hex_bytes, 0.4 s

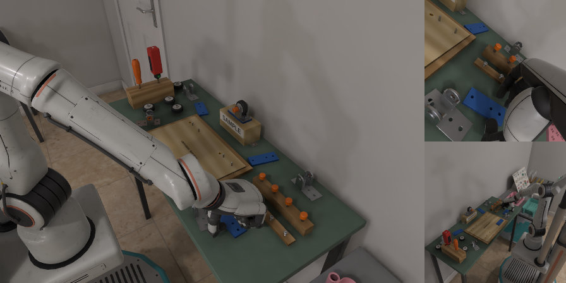R 36 652 470, -1 100 0, 83 1 55, 28, tips 23 32 155, 23 101 157, 9 62 106, -14 57 94, -30 55 85. Base. Camera 665, -2 62 78, 100 3 0

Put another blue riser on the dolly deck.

81A7F98DC800800800CB0800800800800800800800800800800800800800800800800800800
